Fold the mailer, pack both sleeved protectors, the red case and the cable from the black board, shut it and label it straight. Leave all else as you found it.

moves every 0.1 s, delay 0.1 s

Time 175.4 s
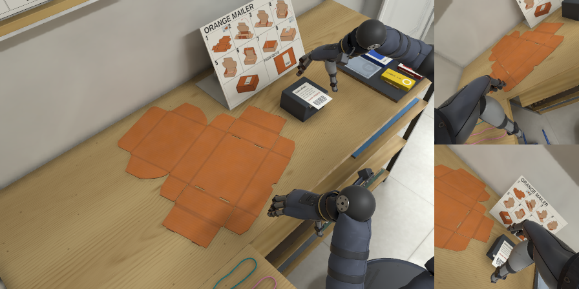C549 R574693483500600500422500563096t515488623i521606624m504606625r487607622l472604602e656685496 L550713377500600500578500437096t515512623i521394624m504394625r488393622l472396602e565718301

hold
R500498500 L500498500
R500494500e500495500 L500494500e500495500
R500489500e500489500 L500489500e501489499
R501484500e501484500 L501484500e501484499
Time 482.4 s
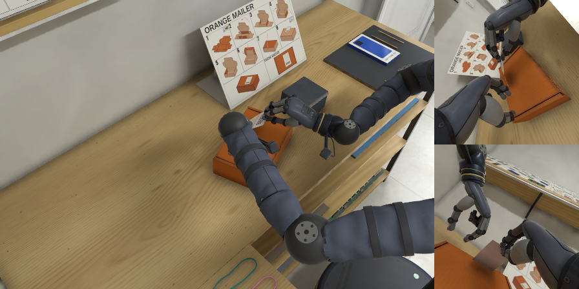C549 R536706457422553533451415521000t515540624i523551625m507550626r490543556l478542551e647699490 L513714437478597509461500408034t515478624i524429625m506429625r490460566l479460559e544666340

R503515498
R506513496 L501500502
R508512496 L505500512
R508512496499500499500 L509501523500499500500
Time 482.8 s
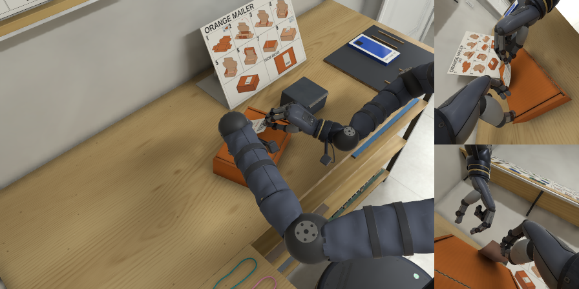C549 R538712456422553533451415521000t515540624i523551625m507550626r490543556l478542551e649700489 L513714438478597509462500408034t515478624i524429625m506429625r490460566l479460559e544666340

R508513497499500497500 L510502529
R507513497498500496500 L511501530
R506514497498500494500e502500501 L510501529
R504514497497500493500 L510502528
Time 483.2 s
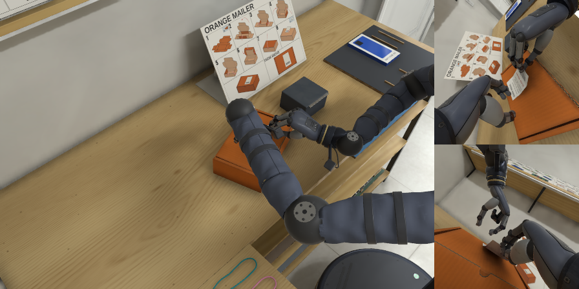C549 R541719455424557532447418523000t515540624i523551625m507550626r490543556l478542551e651702488 L517715450478597509462500407034t515478624i524429625m506429625r490460566l479460559e545667350

R503513498497500492500 L509504526
R503513498497500492500 L509508524
R502508499 L508513520
R500504500499500498500i499492497m498490494 L506516515
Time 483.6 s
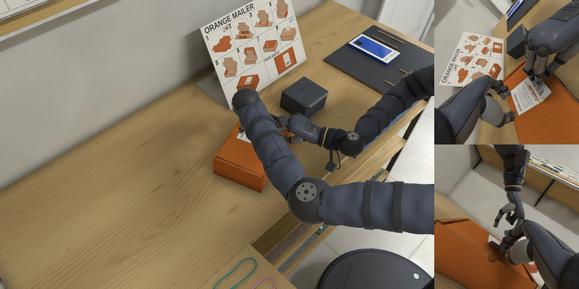C549 R543724454431566529439425526000t515539624i523550624m507550626r490543556l478542551e651702488 L521718461478597509462500407034t515478624i524429625m506429625r490460566l479460559e548667361

L503511508
L501504503
R499501501500500500500t500518493i498495498m502494497
hold
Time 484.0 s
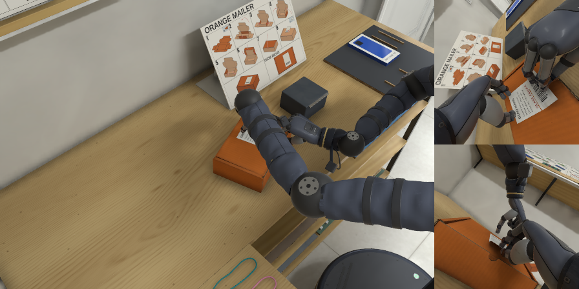C549 R543724454432567529438426526000t514539624i524549624m503550625r490543556l478542551e651702487 L522721464478597509462500407034t515478624i524429625m506429625r490460566l479460559e550669366

hold
Ri499493497m500491495 L499503500
R499501501 L499506500
L500508500500499500500
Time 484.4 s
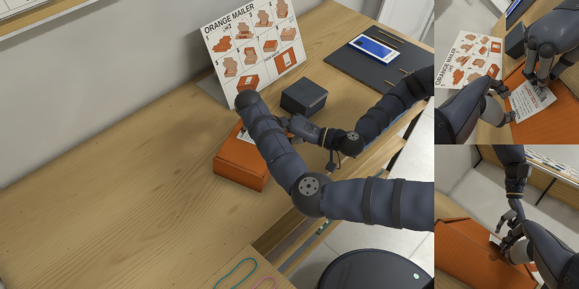C549 R543725454431567529438426526000t514539624i524550625m507550625r490543556l478542551e652702488 L522722464478597509462500407034t515478624i524429625m506429625r490460566l479460559e550669366

Ri498495498m498489494 L499508500
L499507500e500500500
L499506500
L499505499
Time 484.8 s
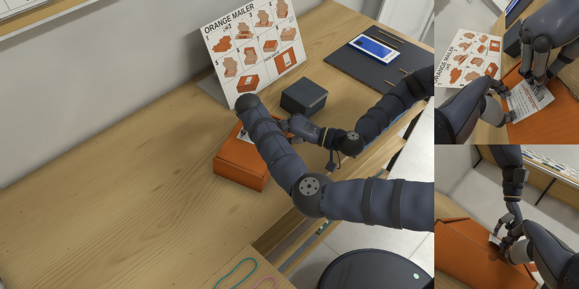C549 R543724454431567529439426526000t515539624i524550625m508550625r490543556l478542551e652702488 L522725465477597509463500407033t515478624i523430625m506429625r490460566l479460559e551670366

Rt500518492m496488493
hold
Li501498501
Rt500514495i499496499m497490495
R500500500t500505499i500499500m499497499
R500499500t500499500i500501500m500501500
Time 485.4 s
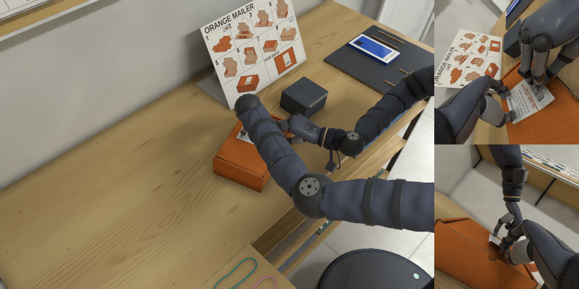C549 R543724454431567529439425526000t515538624i524550625m508550625r490543556l478542551e651702488 L522725464478597510463501407033t515478624i524430625m506429625r490460566l479460559e551670366

R499498501t500498500i500503500m500503500
R499497501t500497500i500505501m501504500 Li500497501
R500496500t500496500i500505500m501505500
R500497500t500487500i500512500m500515500r500499502l501498502
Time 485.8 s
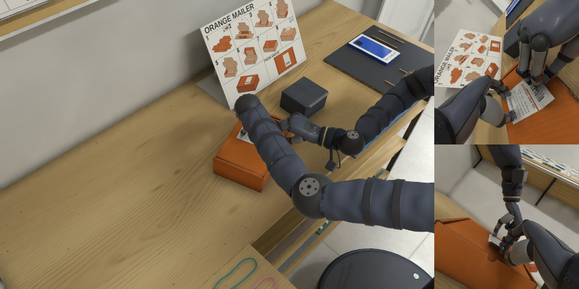C549 R543724454432567529438426526002t515536624i524553625m509552625r490543556l478542551e651702488 L522725464478597510463501407033t515478624i524430625m506429625r490460566l479460559e551670366

R500496500t500484499i500514500m500515500r500498506l501497503
R501496499t499485499m498511500r500499504l500498505
Rt499488499m498504500r500499503 Li501496501
Rm498501500r500500502l500500503 L499505499
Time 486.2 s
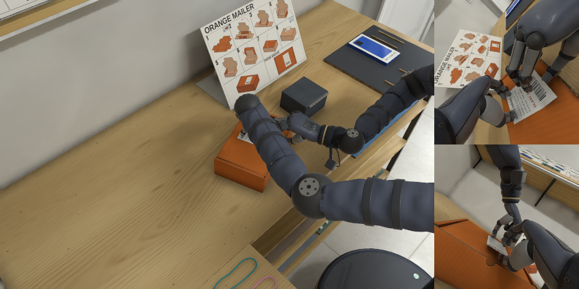C549 R542722454431567529438426526029t515523624i524567625m509568625r490541561l479539554e651702488 L522725464478597510463501407033t515478624i524429625m506429625r490460566l479460559e550670366

R502500498
R504500497r500500502l501500502
R505500497t500495501r500500502
R504501499r500500502l500500502
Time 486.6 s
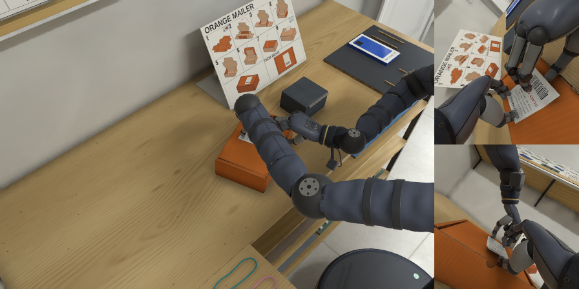C549 R544722453431567529438426526034t514519623i524568625m507568625r490541563l478539557e652702488 L522725464478597510463501407034t515478624i524429626m506429625r490460566l479460559e550670366

R503501499t501498501r500500502 Li500497500
R503501498t501498501l500500501
R505500497t500498501
R506500497t500498501e502499502
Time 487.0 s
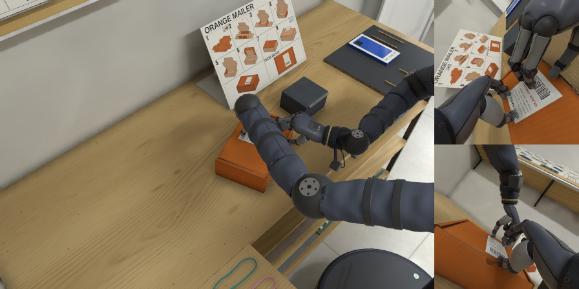C549 R545722453432567529438426526033t515520624i524568625m507568625r490541565l478539559e653702488 L522725464478597510463501407034t515478624i524429625m506429625r490460566l479460559e551670366

R508500496t500498501
R509499495t500498501
Li500497501
R502500500
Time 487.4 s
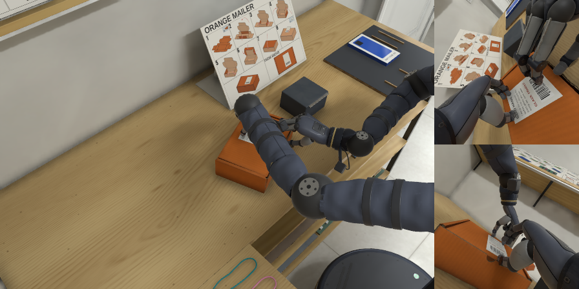C549 R549721451431567529438426526031t515522624i524568625m507568625r490541565l478539559e654703488 L522725464478597510463501407034t515478624i524429625m506429625r490460566l479460559e550670366

Rt500503500
Rt500505500
Li501497501
hold
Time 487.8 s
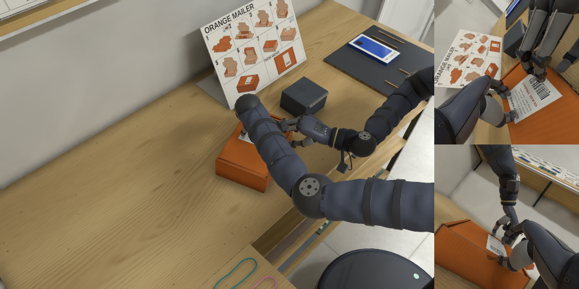C549 R549721451432567529438426526031t515522625i524568625m507568625r490541565l478539559e655703488 L522725464478597510463501407034t515478624i523429625m506429625r490460566l479460559e551670366

R498500501
hold
R498501501
hold
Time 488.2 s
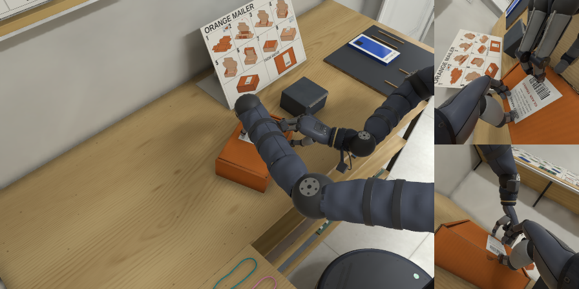C549 R549721451432567529438426526029t515525625i524568625m507568625r490541565l478539559e654703488 L522725464478597510463501407034t515478624i524429625m506429625r490460566l479460559e551670366

hold
hold
R511502495
R521505490
R521513490501501502500
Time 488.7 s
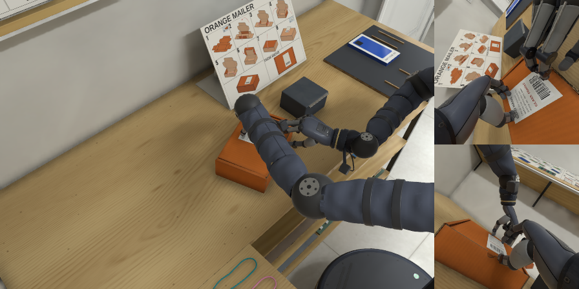C549 R552722449432567529438426526028t515525625i524568625m507568625r490541565l478539559e656703488 L522725464478597510463501407034t515478624i524429625m506429625r490460566l479460559e551670366

R515522493502502505500e509507491
R508528496503502506500e505508489
R503529499503503506500e502509487 L500505499
R498523501502502505500 L506505496499499500500
